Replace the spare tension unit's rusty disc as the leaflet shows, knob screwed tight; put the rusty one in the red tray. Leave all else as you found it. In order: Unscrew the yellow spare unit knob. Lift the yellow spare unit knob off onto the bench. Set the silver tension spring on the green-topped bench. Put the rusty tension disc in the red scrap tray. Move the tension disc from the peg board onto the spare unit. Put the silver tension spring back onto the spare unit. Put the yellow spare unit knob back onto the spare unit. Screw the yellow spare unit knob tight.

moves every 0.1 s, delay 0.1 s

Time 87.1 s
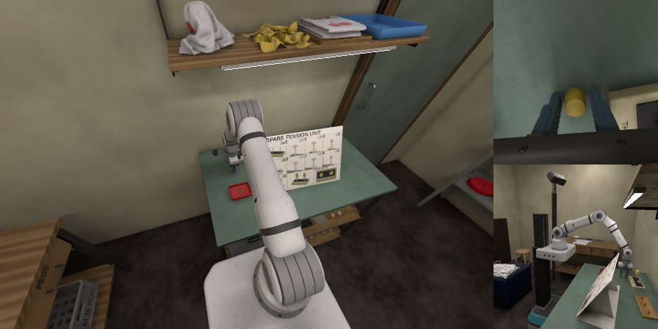C548 R481703420500600500471500596030e499575360 E482548

hold
hold
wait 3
R500486499
R501471500500499500500
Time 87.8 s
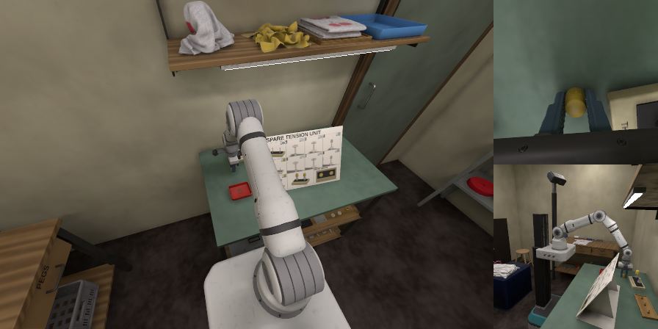C548 R481703420500600500471500596024e499575360 E482548

R503460505500495500500
R506458511500491500500
R509468517499486500500
R512480520499483500500
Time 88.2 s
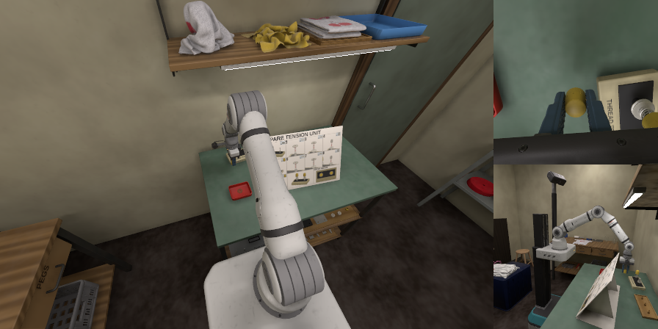C548 R482688422500600500465500594024e501566356 E482548

R512490522500481500500
R512493523501481500500
R512494522500481500500
R512494522500481500500
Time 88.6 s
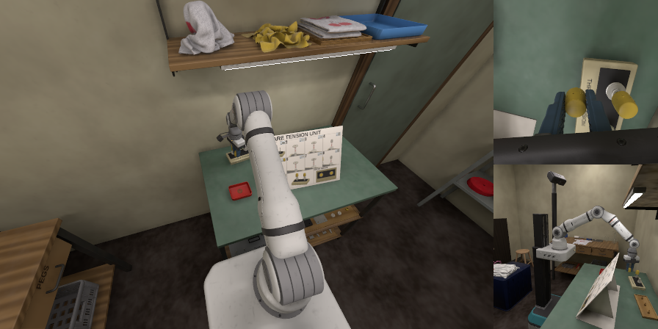C548 R487682431500600500441500581024e505568358 E482548

R512494522500481500500
R512494522501481500500
R512494521501482500500
R512494521500482500500
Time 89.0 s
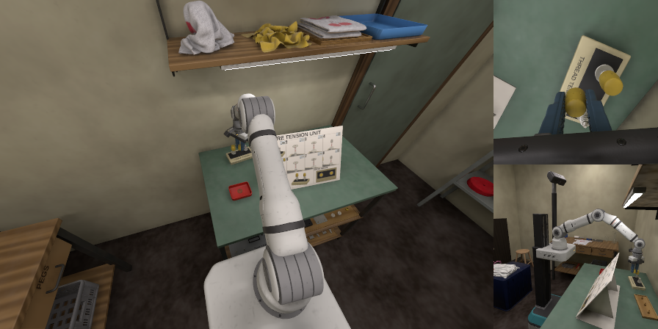C548 R493680441500600500420500560024e508574362 E482548

R511496520500481500500
R510499519500481500500
R509502516500481500500
R508505512500482500500
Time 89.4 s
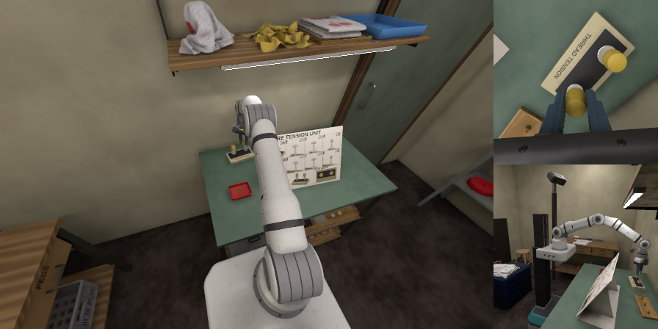C548 R497678450500600500407500536024e511582366 E482548

R504507507500486500500
R501506503501491500500
R500504501501496500500
hold
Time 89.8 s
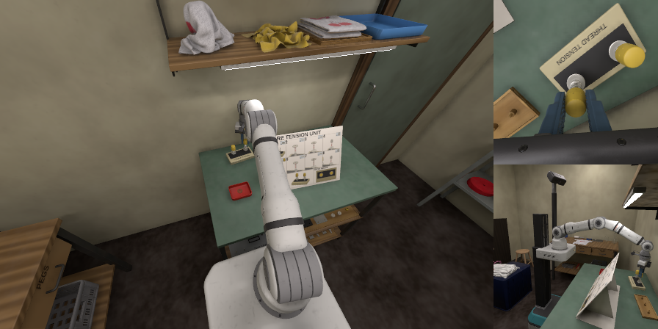C548 R500681453500600500401500515024e512588368 E482548

hold
hold
R500500499
R500502498
R499504498
